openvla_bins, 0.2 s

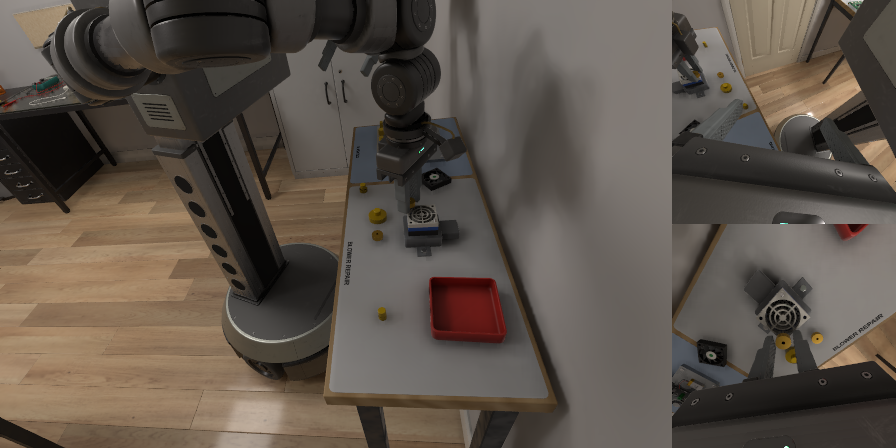R 128 -42 613, 16 74 66, -61 60 -52, 26. L 17 -331 733, -43 90 2, -72 -35 59, 110. Base. Camera 461, -15 -74 -66

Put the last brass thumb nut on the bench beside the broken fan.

128 128 128 128 128 128 0 128 128 128 128 128 128 255 128 128 128
